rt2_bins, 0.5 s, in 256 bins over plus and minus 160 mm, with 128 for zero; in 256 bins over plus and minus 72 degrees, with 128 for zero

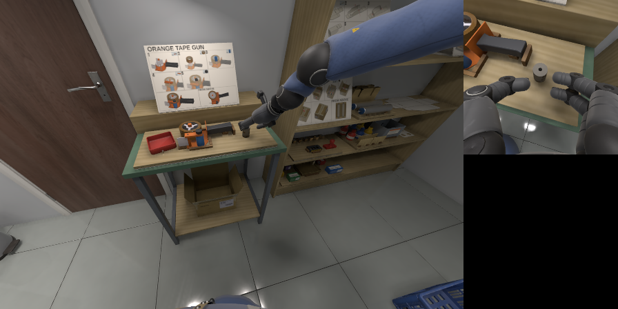R 747 -64 95, 60 33 -73, 48 -88 0, 36, tips 0 -30 159, 15 29 160, -15 28 160. Base. Camera 139 -1 452, 75 3 -66, 4 -100 0

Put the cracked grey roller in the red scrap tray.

0 155 143 95 128 128 128 188 128 128 128 128 128 128 128 128 128 128 128 128
